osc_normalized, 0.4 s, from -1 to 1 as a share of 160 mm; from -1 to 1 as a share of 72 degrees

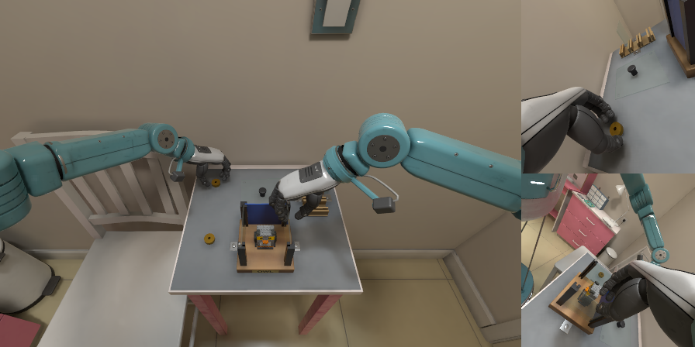R 426 -64 140, 0 6 -100, 5 100 6, 13, tips 15 33 125, 24 61 125, 6 61 125. L 618 134 27, 0 0 -100, -58 82 0, 35, tips 15 -22 124, 24 -72 125, 7 -71 125. Base. Head 0 48. Camera 164 0 556, 67 0 -74, 0 -100 0

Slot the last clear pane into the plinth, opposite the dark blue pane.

[0.341, -0.183, 0.029, 0.003, -0.005, -0.417, 0.73, 0.000, 0.000, 0.000, 0.000, 0.000, 0.000, 0.000, 0.000, 0.000, 0.001, 0.003, -0.058, 0.000, 0.000, 0.000, 0.54, 0.000, -0.037, 0.000, 0.000, 0.039, 0.000, 0.000, 0.044, 0.000, 0.000, 0.000, 0.000, 0.000, 0.000]
